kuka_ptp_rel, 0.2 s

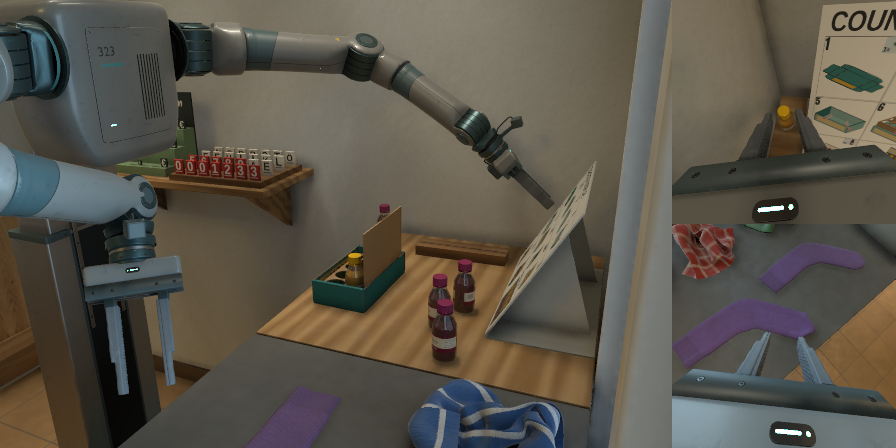R joints 83 52 -128 140 -146 94 -33, 435 -355 120, 37 -39 -85, -72 -69 0, 50. L joints 86 51 -122 62 56 -22 64, 835 602 151, 69 20 -70, 28 -96 0, 43. Torso joints 775. Base. Camera 977 -833 561, -43 85 -32, 90 44 -4

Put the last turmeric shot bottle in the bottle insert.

L: PTP_REL {A1 -1.38, A2 -1.87, A3 -0.50, A4 -3.73, A5 2.92, A6 1.92, A7 -2.07}
